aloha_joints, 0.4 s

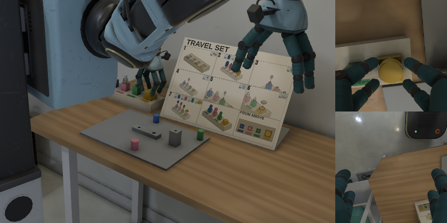R joints 50 130 -29 130 127 -94 -74, 260 -398 1137, 0 0 -100, 0 100 0, 112, tips 19 -66 131, 19 66 131, -19 66 131, -19 -66 131. L joints 76 39 -94 69 -96 75 -56, 559 261 834, 0 0 -100, 5 -100 0, 35, tips 19 26 131, 19 -26 131, -19 -26 131, -19 26 131. Torso joints 708. Base. Camera -348 -750 1350, 64 65 -41, 73 -68 6
[1.330, 0.686, -1.638, 1.208, -1.671, 1.301, -0.977, 0.31, 0.019, 0.026, 0.131, 0.019, -0.026, 0.131, -0.019, -0.026, 0.131, -0.019, 0.026, 0.131, 0.875, 2.261, -0.499, 2.275, 2.210, -1.640, -1.300, 1.00, 0.019, -0.066, 0.131, 0.019, 0.066, 0.131, -0.019, 0.066, 0.131, -0.019, -0.066, 0.131, 0.708, 0.000, 0.000, 0.000]

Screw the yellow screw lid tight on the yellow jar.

[1.317, 0.687, -1.609, 1.208, -1.684, 1.318, -0.101, 0.31, 0.019, 0.026, 0.131, 0.019, -0.026, 0.131, -0.019, -0.026, 0.131, -0.019, 0.026, 0.131, 0.874, 2.261, -0.499, 2.275, 2.210, -1.640, -1.300, 1.00, 0.019, -0.066, 0.131, 0.019, 0.066, 0.131, -0.019, 0.066, 0.131, -0.019, -0.066, 0.131, 0.708, 0.000, 0.000, 0.000]
